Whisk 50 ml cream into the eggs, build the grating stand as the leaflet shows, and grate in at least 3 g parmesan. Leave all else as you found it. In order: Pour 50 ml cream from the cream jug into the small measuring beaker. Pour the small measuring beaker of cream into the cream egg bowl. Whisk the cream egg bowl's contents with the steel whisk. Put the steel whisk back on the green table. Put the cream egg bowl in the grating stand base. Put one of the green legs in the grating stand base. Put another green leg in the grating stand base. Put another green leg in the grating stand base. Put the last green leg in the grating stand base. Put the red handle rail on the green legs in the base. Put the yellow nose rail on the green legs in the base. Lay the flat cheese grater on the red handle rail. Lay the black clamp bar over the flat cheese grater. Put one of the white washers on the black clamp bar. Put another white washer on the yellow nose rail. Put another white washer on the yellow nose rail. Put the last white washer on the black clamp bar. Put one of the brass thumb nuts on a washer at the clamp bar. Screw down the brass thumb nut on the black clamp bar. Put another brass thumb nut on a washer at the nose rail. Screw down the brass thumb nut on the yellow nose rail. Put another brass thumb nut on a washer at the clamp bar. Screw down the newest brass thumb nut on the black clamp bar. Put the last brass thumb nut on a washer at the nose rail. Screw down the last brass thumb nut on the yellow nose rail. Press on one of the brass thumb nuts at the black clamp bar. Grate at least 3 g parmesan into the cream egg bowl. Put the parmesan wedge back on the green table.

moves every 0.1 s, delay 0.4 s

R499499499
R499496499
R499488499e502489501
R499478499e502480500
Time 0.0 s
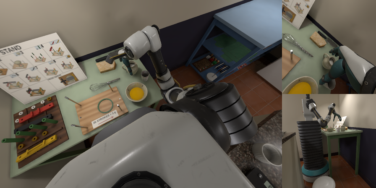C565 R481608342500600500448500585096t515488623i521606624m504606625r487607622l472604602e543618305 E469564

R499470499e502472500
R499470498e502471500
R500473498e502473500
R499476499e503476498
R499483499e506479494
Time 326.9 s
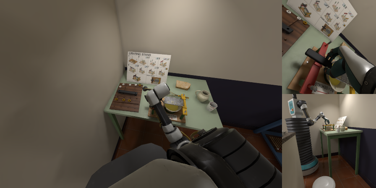C549 R536642363507600498527500596032t515524624i525571625m506570626r490543557l478542552e551633275 E474549

Rr500500502l500500502
Rr500500502
Rr500500502
R499499499r500500502l501500502
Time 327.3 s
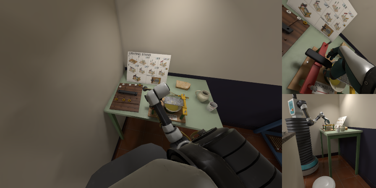C549 R536642363507600498527500596043t515518624i524576625m506576625r490540563l478539556e551633275 E474549

hold
hold
hold
R499484500
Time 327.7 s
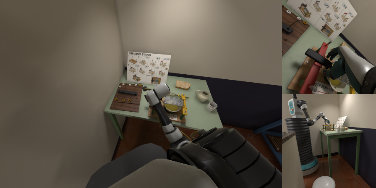C549 R536642363507600498527500596042t515518624i524575625m506575625r490541566l478539559e551632275 E474549

R499471500
R499472500501500500500
R499486499
hold
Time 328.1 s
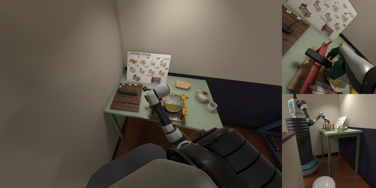C549 R536641363507600498527500596042t515518624i524575625m506575625r490541566l479539560e551632275 E474549

hold
hold
Rt500499501i500502501m500501501
Rt500493502i499509502m500505502r500498505l500499501
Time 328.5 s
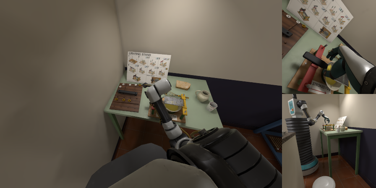C549 R536634363507600499527499596042t515518624i524575625m506575625r490541566l479539560e551631279 E474549

Rt500483502i498518502m500515502r499499523l501497513
Rt500475499i497525498m499524500r496527550l499509537
Rt501478497m498525499r497561549l493541547
Ri499512497r498560529l491562530
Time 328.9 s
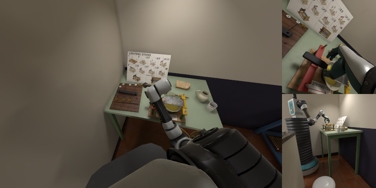C549 R536634363507600499527499596044t515517625i524577626m506576625r490541566l479539560e551631279 E474549

Rr500541505l494552506
Rm500502499r501517498
Rl501510495
Rt500499500
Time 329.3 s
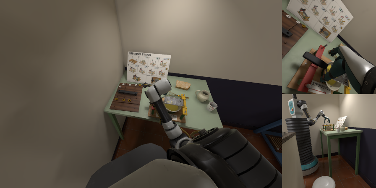C549 R536634363507600499527499596096t515490624i521603625m504604626r487590624l473574610e551631279 E474549

R501492510499504499500t500515501i500489501m500488500r500488500l501475505
R505481529498510496500t500511501r500488500
R503475547497516494500t500513501i500487500m500488500r500489500l500492504
R494476557496518494500i500489500m500488500r500489500l500495500
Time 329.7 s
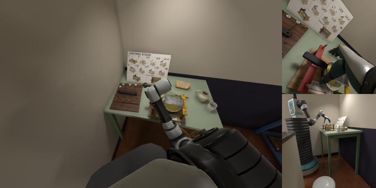C549 R536634363507600499527499596096t515488623i521606624m504606625r488606622l472601604e551631279 E474549

R479485555497516496500i500488500m500488500r500488500l500498499
R465494550499512498500t500503498i500488500m500488500r500489500l500492499
R455504540t500508499i500488500m500488500r500488500
R449511532502500501500t500511500i500495500m500493500r500494500
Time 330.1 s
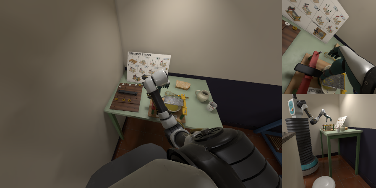C549 R538628374511599495540500592075t515502627i521592625m504593625r488593622l472583610e545628290 E474549

R445517525503496503500t500512500i500495500m500495500r500495500
R444522519503493505500t500501500i500499500m500499500r500496500
R443525514503491505500t500509499i500492499m500496499
R443527511504490506500t500504500i500498500m500498500
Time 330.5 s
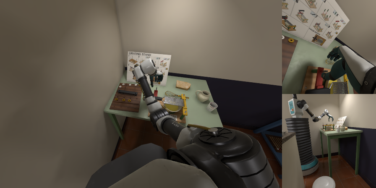C549 R526627392513599490552502585054t515508624i521577625m504577625r488578622l472576609e527616305 E474549

R443529507504490506500t500505500
R443529505504489506500t500510499i500496500m500497500
R444530502504489506500t500501500i500501500m499500500
R444531500503489506500m500501500
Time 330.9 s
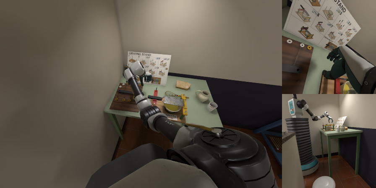C549 R505636400508599494544502590040t515518624i521571625m504573625r488573622l472576609e514611307 E474549

R455525498503491504500
R473514497
R492504498501498501500
R499499498
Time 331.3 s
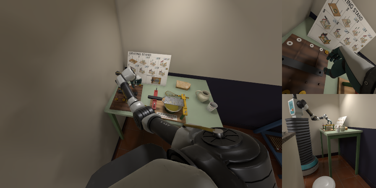C549 R485647402502600499532500595032t515524624i521571625m504572625r488573622l472576609e506609305 E474549

hold
R497499498
R485504494500497499500
R474507490500494499500
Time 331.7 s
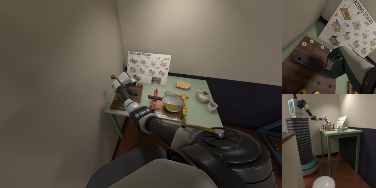C549 R475652402499600501525500597037t515521624i521573625m504573625r488573622l472576609e502607304 E474549

R476506491
hold
hold
hold
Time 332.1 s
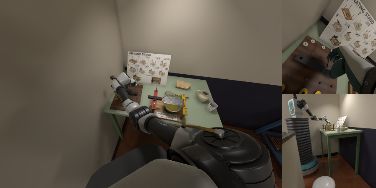C549 R471654400499600500522500598037t515521624i521573625m504573625r488573622l472576609e499606303 E474549

hold
hold
R500498498
R501498498
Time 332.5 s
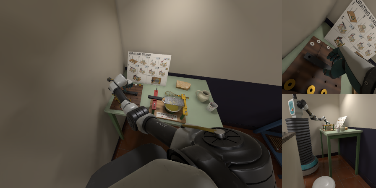C549 R468655400500600500520500598037t515521624i521573625m504573625r488573622l472576609e498606303 E474549

hold
hold
hold
R500508498
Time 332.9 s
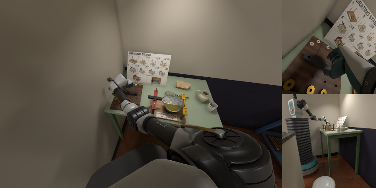C549 R468655400500600500520500598037t515521624i521573625m504573625r488573622l472576609e499606302 E474549

R500518498
R500523498
R500519498
R499509499
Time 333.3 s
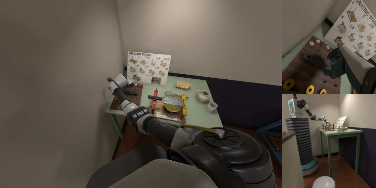C549 R469656400499600501520500598037t515521624i521573625m504573625r488573622l472576609e499606302 E474549

hold
R499498499
R500498498
hold
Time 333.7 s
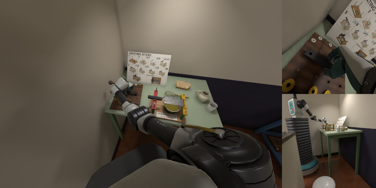C549 R469663399500600500520500598037t515521624i521573625m504573625r488573622l472576609e499606303 E474549

hold
Rt500505500i500495500m500495500r500495500l500495500
hold
Ri500495500m500495500r500495500l500495500
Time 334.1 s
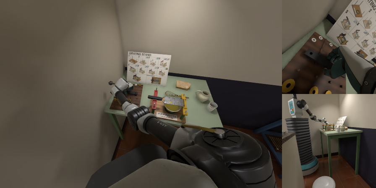C549 R469663399499600500520500598037t515521624i521573625m504573625r488573622l472576609e499606303 E474549

Rt500504500i500495500m500495500r500494500l500495500
Ri500495500m500495500r500495500l500495500
Rt500504500i500495500m500495500r500494500l501495500
Rt500499500i499500500m500495500r500500499l501495500
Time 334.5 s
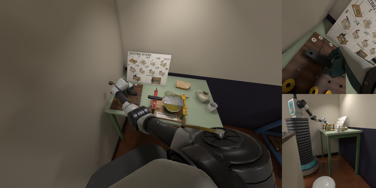C549 R469663399499600500520500598029t515525624i521568625m504569625r488569622l472571609e499606303 E474549

Rt500510497i500495498m500498499r500498499l500495500
Rt501522493i500490497m500497498r500497499l500497500
Rt502530489i500486495m500495497r500497499
Rt502528490m500493497r500497499
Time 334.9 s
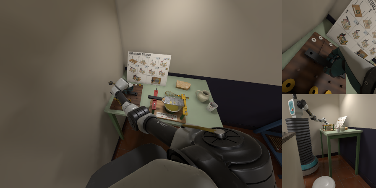C549 R469663399499600500520500598023t516526625i521564626m504564626r488563622l473565609e499606303 E474549

Ri499484495m500492497r500496499l500499500
hold
hold
R500488499
